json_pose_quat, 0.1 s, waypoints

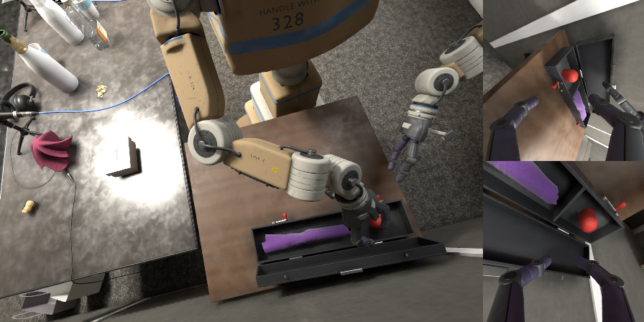R 590 -40 139, 59 32 -74, -44 90 3, 37, tips 0 -27 146, 0 26 146. L 470 101 100, 62 -53 -57, 43 -38 82, 80, tips 0 48 146, 0 -48 146. Base. Camera 526 -271 797, -34 -1 -94, 35 93 -14
{"right": {"position": [0.590, -0.040, 0.139], "rotation": [0.346, -0.207, 0.910, 0.095], "gripper": 0.037, "thumb": [0.000, -0.027, 0.146], "index": [0.000, 0.026, 0.146]}, "left": {"position": [0.470, 0.101, 0.100], "rotation": [0.418, 0.808, 0.367, 0.194], "gripper": 0.080, "thumb": [0.000, 0.048, 0.146], "index": [0.000, -0.048, 0.146]}, "base": [0.000, 0.000, 0.000]}

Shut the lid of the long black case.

{"right": {"position": [0.605, -0.126, 0.184], "rotation": [0.321, -0.216, 0.916, 0.106], "gripper": 0.024, "thumb": [0.000, -0.022, 0.145], "index": [0.000, 0.020, 0.145]}, "left": {"position": [0.469, 0.102, 0.099], "rotation": [0.420, 0.807, 0.368, 0.195], "gripper": 0.079, "index": [0.000, -0.048, 0.147]}}
